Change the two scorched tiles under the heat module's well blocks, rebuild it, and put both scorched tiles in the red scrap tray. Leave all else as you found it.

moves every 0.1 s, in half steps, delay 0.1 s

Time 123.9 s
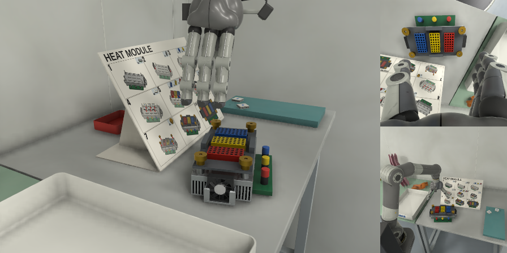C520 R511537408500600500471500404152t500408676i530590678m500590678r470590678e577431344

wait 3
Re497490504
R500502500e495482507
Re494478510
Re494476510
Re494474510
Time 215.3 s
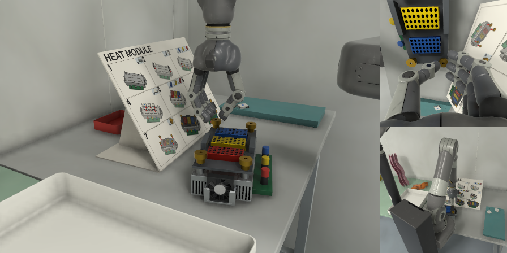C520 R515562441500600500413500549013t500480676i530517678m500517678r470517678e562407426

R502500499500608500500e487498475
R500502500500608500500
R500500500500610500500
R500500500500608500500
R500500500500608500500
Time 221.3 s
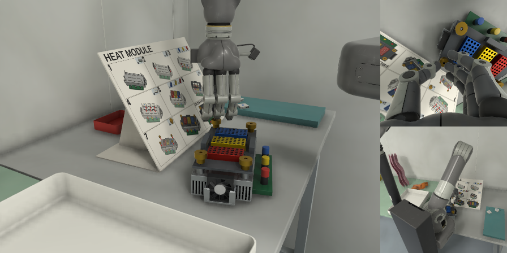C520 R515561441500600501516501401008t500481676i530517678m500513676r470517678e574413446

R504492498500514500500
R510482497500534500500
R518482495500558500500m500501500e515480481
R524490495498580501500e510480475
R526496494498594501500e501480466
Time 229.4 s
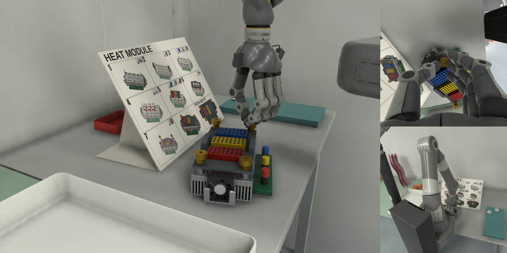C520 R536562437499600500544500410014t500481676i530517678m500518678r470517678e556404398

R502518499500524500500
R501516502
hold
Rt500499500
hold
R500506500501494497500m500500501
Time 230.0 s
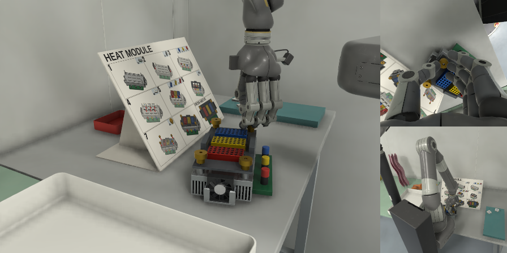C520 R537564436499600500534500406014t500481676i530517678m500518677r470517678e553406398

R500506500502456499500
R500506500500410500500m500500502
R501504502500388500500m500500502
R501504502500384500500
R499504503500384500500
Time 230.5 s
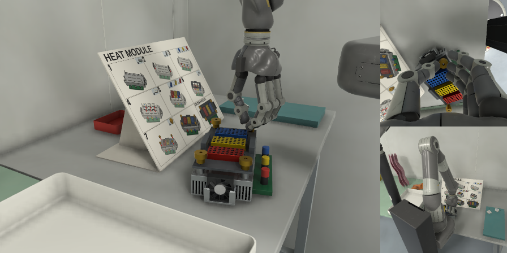C520 R537564436500600500584500446017t500480676i530517678m500519679r470517678e557404404

R498504501500384500500t500501501m500497500
R498504501500384500500
R498502501500384500500m500496499
R498504501500384500500m500495498
R500504500498382501500m500494498
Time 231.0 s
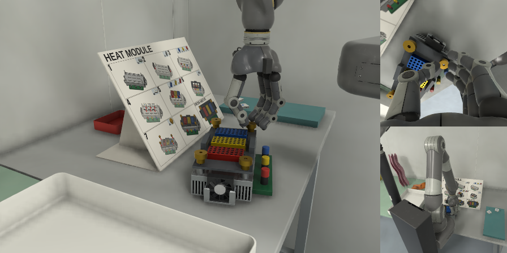C520 R537564436500600500587500549017t500480676i530517678m500521680r470517678e562403412

R498504501498382501500m500494498
R498504501500384500500t500501500m500493498
R498504501500384500500m500493497
R498504501500384500500m500492497
R498504501500384500500
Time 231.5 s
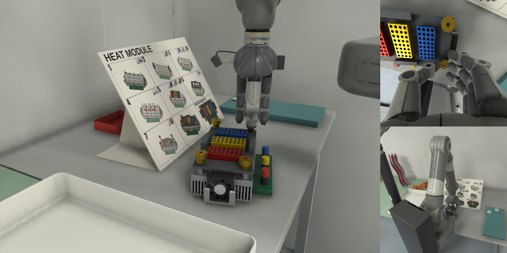C520 R537564436500600500497500600017t500480676i530517678m500520679r470517678e566403420

R498504501500384500500m500492497
R498504501498384501500t500502499m500491497e523506537
R498504501498384501500
R498502501501384502500m500491497
R500502500501384502500m500491497
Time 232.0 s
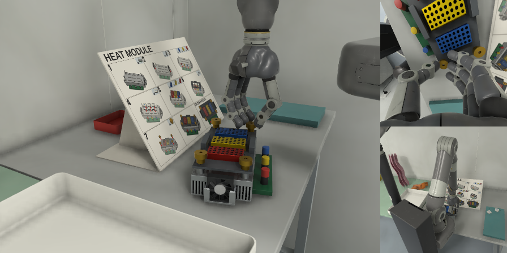C520 R537564437500600500410500544017t500479676i530517678m500519678r470517678e572403427

R500504500500384500500t500503499m500491497
R500504500500384500500m500491497
R500502500500384500500
R500504500500384500500t500504499
R499504503500384500500m500490497
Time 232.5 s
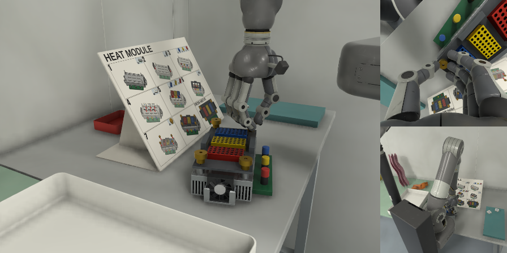C520 R537564436500600500419500442016t500479676i530517678m500518678r470517678e577405435

R499502503500384500500
R499504503500386500500t500505499
R499504503500388500500e523516540
R499502503498392501500
R498504501498394501500t500505499m500490496
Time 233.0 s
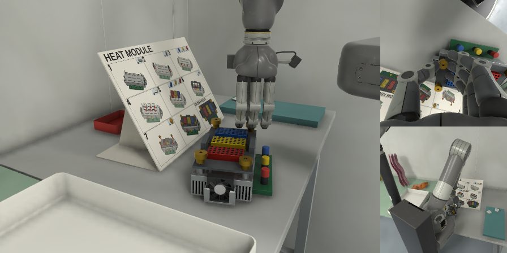C520 R537564436500600500511500401016t500479676i530517678m500519678r470517678e583408444

R498502501501420502500m500489496
R498498501501464502500t500506499
R498492501500504500500
R498486501500532500500
R499490503500562500500
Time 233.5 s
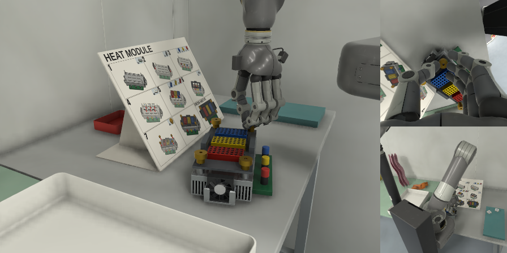C520 R537563436500600500547500412008t500482676i530517678m500514677r470517678e586408445

R497494504500590500500t500499500m500497499
R498498501500606500500t500497500m500506502
R500500500500610500500t500496501m500508503
R500500500500608500500
R500500500500608500500m500504501
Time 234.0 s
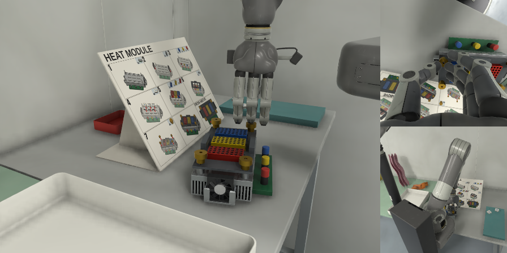C520 R537562436500600500459500409010t500482676i530517678m500515677r470517678e581405437

R500500500500610500500t500499500
R502500499500610500500
R500498500500608500500
R500500500500608500500
R500500500500608500500
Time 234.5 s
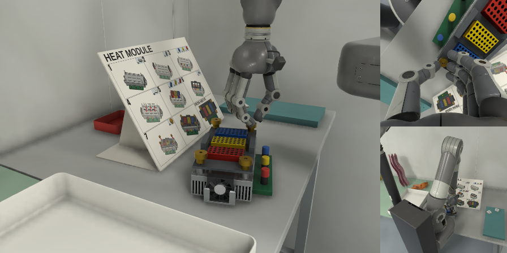C520 R537562436500600500400500490014t500480676i530517678m500517678r470517678e576402428

R500500500500608500500
R500500500500608500500
R500500500500608500500
R500500500500610500500
R500500500500610500500
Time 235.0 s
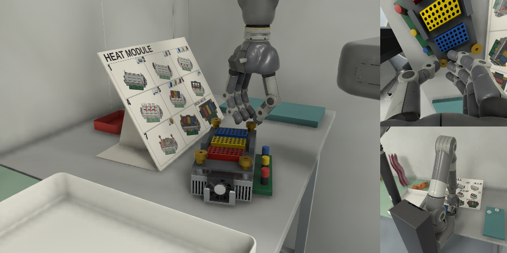C520 R536562437500600500442500581014t500480676i530517678m500517678r470517678e571401421

R500500500500608500500e489498483
R500500500500608500500
R501500502500608500500
R500498500500608500500
R500500500500608500500
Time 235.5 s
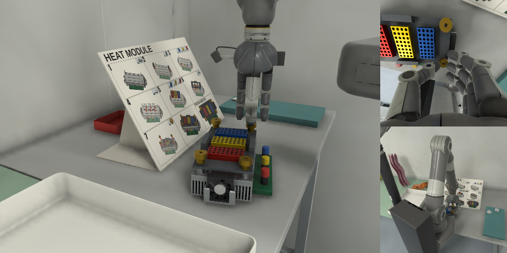C520 R537562437500600500542500591014t500480676i530517678m500517678r470517678e567401415

R500500500500608500500
R500500500500610500500
R502500499502610499500
R502500499502608499500
R500500500500608500500
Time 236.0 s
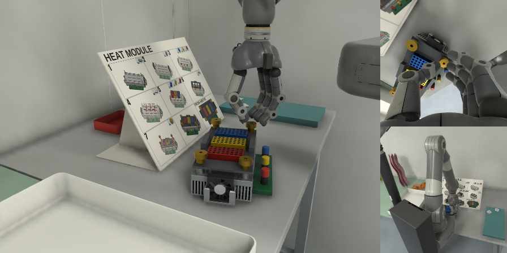C520 R537562437500600500600500509014t500480676i530517678m500517678r470517678e562402407

R500500500500608500500
R500500500500608500500
R500500500500608500500e481508471
R500502500500608500500
R500508500500580500500
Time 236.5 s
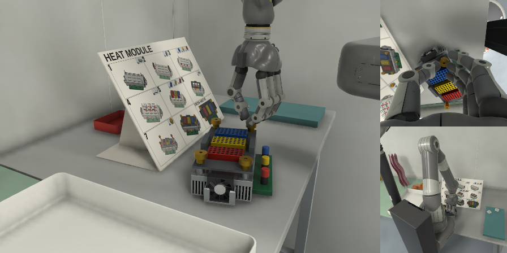C520 R537562437500600500557500418014t500480676i530517678m500517678r470517678e557404399

R500516500500534500500
R502516499
R501508502m500501501
hold
Rm500501502
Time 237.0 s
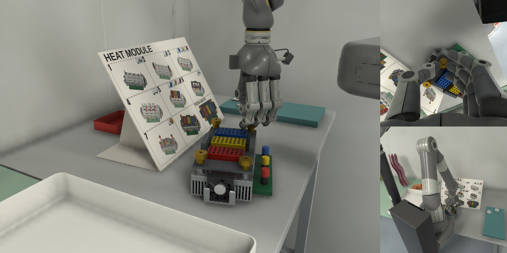C520 R537564436499600500534500406013t500480676i530517678m500517677r470517678e554405399

hold
R501506502502468499500
R501506502502422499500m500501502
R501506502500394500500
R501508502500384500500m500501502
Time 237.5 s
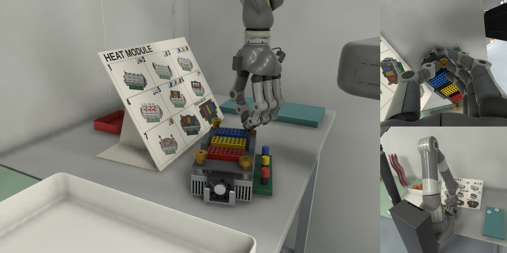C520 R537564436500600500574500432013t500480676i530517678m500517677r470517678e557404403

R499508503500384500500m500502502
R498506501500384500500m500502502
R499506503501384502500m500501502
R499506503501384502500m500501502
R498506501500384500500
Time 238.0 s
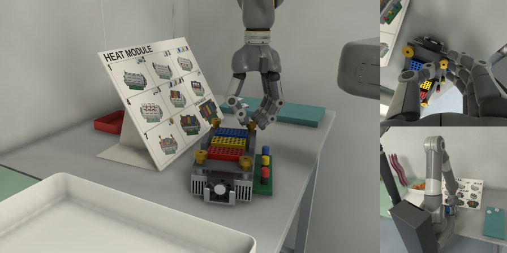C520 R537564437500600500594500533017t500480676i530517678m500520680r470517678e562403411

R497504499500382500500m500498500
R500504500500384500500t500499501m500497499
R500504500500384500500m500496499
R500504500500384500500m500495498
R500504500500384500500m500494498
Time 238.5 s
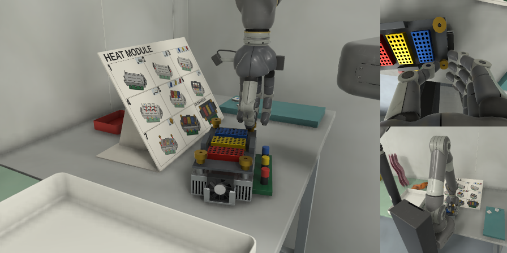C520 R537564436500600500514500599018t500479676i530517678m500521680r470517678e566403418

R500502500500384500500
R500502500498384501500t500501500m500494498e520504539
R500504500498384501500m500493497
R499504503500384500500
R498502501500382500500m500492497
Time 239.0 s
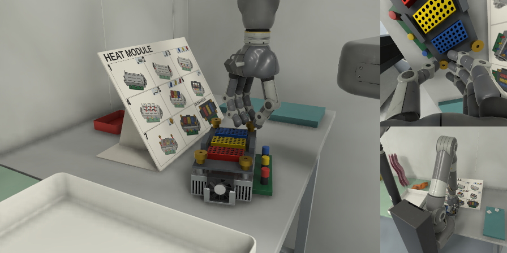C520 R537564436500600500420500559018t500479676i530517678m500520679r470517678e571403426

R500502500500382500500t500502500
R501504502501384502500m500492497
R500504500501384502500t500503500
R498502501500384500500m500491497
R499502503500384500500e524512539
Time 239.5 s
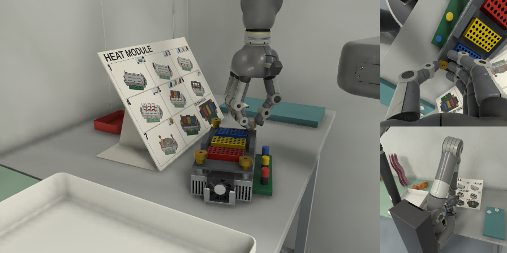C520 R537564436500600500410500456017t500479677i530517678m500519679r470517678e576404434

R499504503500384500500t500504499
R499504503500384500500m500490496
R498504501498386501500
R498504501498388501500t500504499
R498504501501390502500m500490496
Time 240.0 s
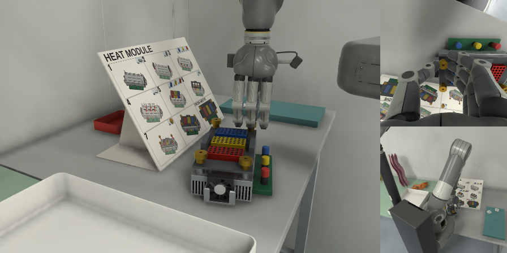C520 R537564436500600500495500400017t500479676i530517678m500519678r470517678e582408443

R496504502501392502500m500489496
R496502502500410500500t500505499
R496498502500450500500
R498494501500492500500m500488496
R498488501500524500500
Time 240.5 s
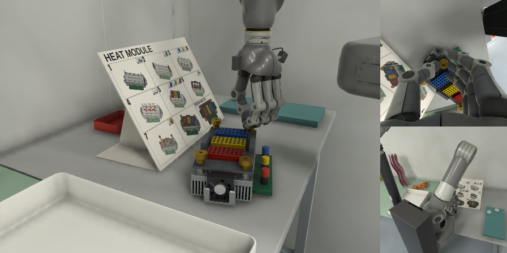C520 R537563436500600500552500414014t500480676i530517678m500517678r470517678e585409446

R498488501498554501500t500504498
R496494502501582502500t500501499
R498498501500602500500t500498500m500503501
R499498498500608500500t500497501m500508503
R501498502500610500500m500509503
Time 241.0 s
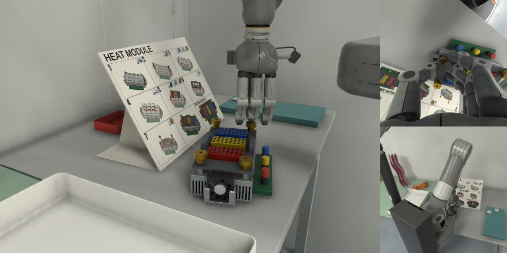C520 R536562436500600500475500403006t500482675i530517678m500512676r470517678e583405439

R501500502500610500500
R500500500500610500500e486494476
R499500498500608500500t500499500
R502500499500608500500
R500500500500608500500
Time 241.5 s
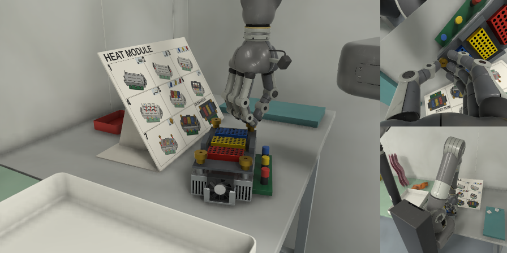C520 R537562436500600500404500473013t500481676i530517678m500517678r470517678e578403432

R500500500500610500500
R500500500500610500500
R500500500500608500500
R500500500500608500500
R500500500500608500500
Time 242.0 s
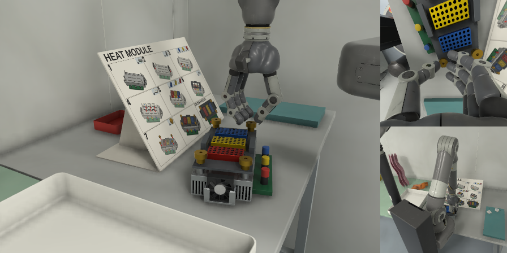C520 R537562436500600500429500570014t500480676i530517678m500517678r470517678e573402424

R500500500500608500500
R500498500500608500500
R500498500500608500500
R500500500500608500500
R500500500502610499500
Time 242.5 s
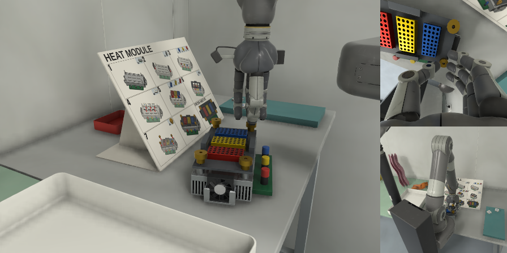C520 R536562436500600499526501597014t500480676i530517678m500517678r470517678e569401417

R500500500502610499500
R500500500500608500500
R502500499500608500500e487500482
R500500500500608500500
R500500500500608500500
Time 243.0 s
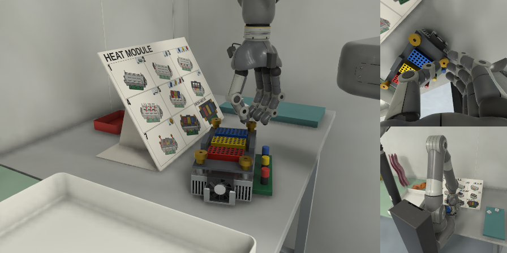C520 R537562436500600500597500526014t500480676i530517678m500517678r470517678e564401411

R500500500502608499500
R500500500502608499500
R500502500500608500500
R500502500500610500500
R501500502500610500500
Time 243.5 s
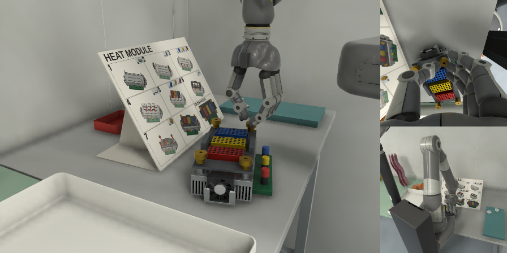C520 R536562437500600500570500429014t500480676i530517678m500517678r470517678e559403402

R502504499500590500500
R502514499500548500500
R500518500
hold
R500506500m500500501
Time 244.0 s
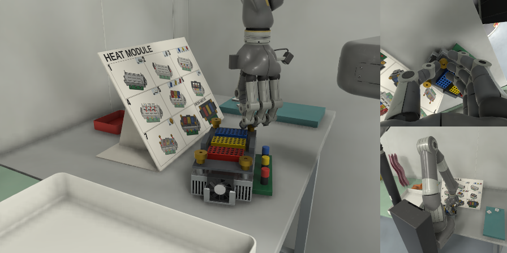C520 R537564436500600500534500406014t500481675i530517678m500517677r470517678e555405399

hold
hold
R500506500500450500500m500500502
R501506502500402500500
R499506503500386500500t500500501m500501502
R498506501500384500500
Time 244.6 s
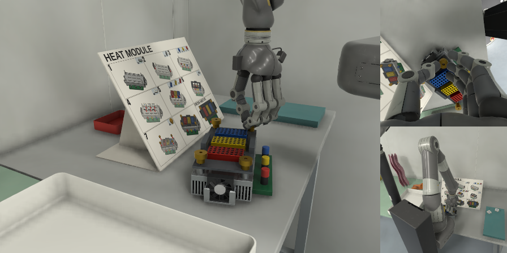C520 R537564436500600500572500431014t500480675i530517678m500517678r470517678e558404404

R498506501500382500500
R499506503501384502500
R499506503501384502500
R498506501500384500500
R498506501500384500500
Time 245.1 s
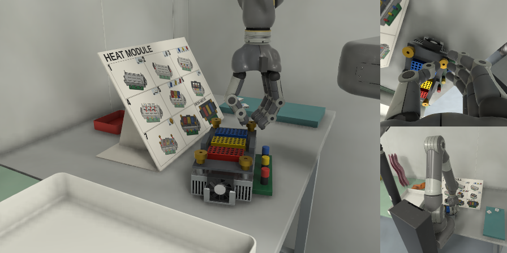C520 R537564436500600500595500532015t500480676i530517678m500519679r470517678e562403412

R498506501500384500500e520502539
R498506501500382500500m500498500
R498506501498382501500
R498506501498384501500
R498506501500384500500m500496499
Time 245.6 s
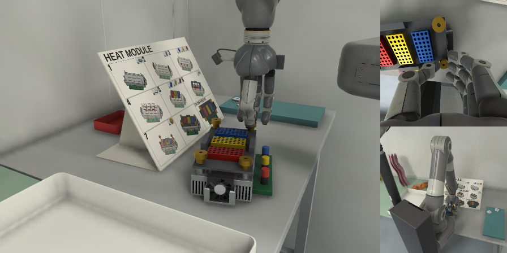C520 R537564436500600500516500599017t500480676i530517678m500520679r470517678e568402420

R500506500500384500500
R500506500500384500500
R498504501498384501500m500495498
R498504501498384501500
R500506500500384500500m500495498
